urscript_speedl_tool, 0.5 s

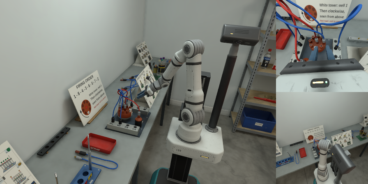R 49 707 1322, -76 63 11, 13 -3 99, 27. Base. Camera 1716, 3 45 89, 100 -6 0

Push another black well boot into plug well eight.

speedl(in_tool([0.128, -0.201, -0.051, 0.21, 0.11, -1.12]), a=5)
rq_move(175)
set_base([0.000, 0.000, 0.000])
